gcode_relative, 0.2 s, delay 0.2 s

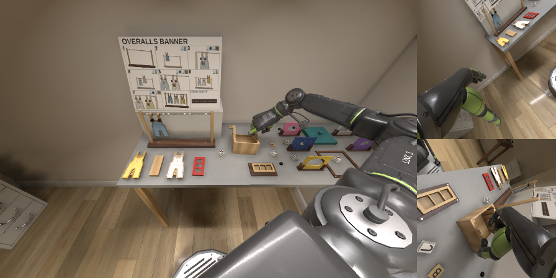R 415 -502 105, 27 -16 -95, 25 96 -9, 21, tips 17 22 107, 17 72 107, 7 44 74, -10 40 66, -21 39 60. L 327 482 240, 0 -1 -100, -81 58 -1, 96, tips 15 12 123, 21 -106 124, 4 -106 125, -13 -107 122, -28 -104 102. Base. Head -30 44. Camera 92 -41 562, 63 -36 -69, -49 -87 0

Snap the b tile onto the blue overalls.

T1 G91 G1 X-13.8 Y-38.6 Z-28.7 A3.4 B5.2 C-5.3 S21.0
